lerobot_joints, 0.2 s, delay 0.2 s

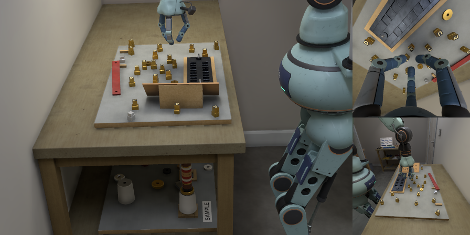R joints 10 25 109 1 40 -29, 459 -81 121, 1 0 -100, 95 32 1, 24, tips 0 -20 146, 17 10 146, -17 10 146. Torso joints 316. Base. Camera 390 1538 722, 4 -87 -49, -100 -2 -4
{"j1.pos": 10.0, "j2.pos": 25.4, "j3.pos": 109.4, "j4.pos": 1.4, "j5.pos": 40.3, "j6.pos": -29.4, "grip.pos": 17, "thumb_x.pos": 0.0, "thumb_y.pos": -20.3, "thumb_z.pos": 146.5, "index_x.pos": 16.9, "index_y.pos": 9.8, "index_z.pos": 145.9, "middle_x.pos": -17.0, "middle_y.pos": 9.7, "middle_z.pos": 145.9, "t1.pos": 315.9, "forward.pos": 0.0, "left.pos": 0.0, "turn_left.pos": 0.0}

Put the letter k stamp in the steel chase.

{"j1.pos": 9.7, "j2.pos": 30.0, "j3.pos": 110.9, "j4.pos": 1.7, "j5.pos": 34.1, "j6.pos": -15.6, "grip.pos": 18, "thumb_x.pos": 0.0, "thumb_y.pos": -20.9, "thumb_z.pos": 146.3, "index_x.pos": 17.6, "index_y.pos": 10.5, "index_z.pos": 146.7, "middle_x.pos": -16.9, "middle_y.pos": 9.8, "middle_z.pos": 145.9, "t1.pos": 315.9, "forward.pos": -0.2, "left.pos": 0.2, "turn_left.pos": 0.0}
